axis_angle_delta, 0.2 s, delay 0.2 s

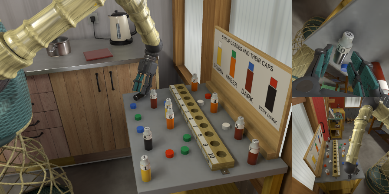R 681 -176 906, -48 -12 -87, 27 -96 -1, 46. Base. Camera 126 -1179 1497, 44 76 -49, 84 -53 -7

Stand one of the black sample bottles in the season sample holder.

position: 0.0 0.0 -1.4; rotation: 0.07 -0.99 -0.09 0.1
base: 0.0 0.0 0.0
